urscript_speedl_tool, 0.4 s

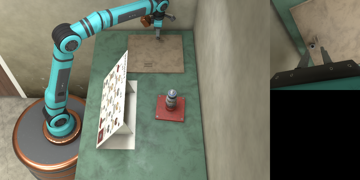R 94 1322 1309, 0 100 0, -14 0 -99, 38. Base. Camera 1399, -3 83 56, 100 4 0

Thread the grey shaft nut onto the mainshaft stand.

speedl(in_tool([-0.002, -0.018, 0.014, 0.00, 0.00, 0.00]), a=5)
rq_move(167)
set_base([0.000, 0.000, 0.000])
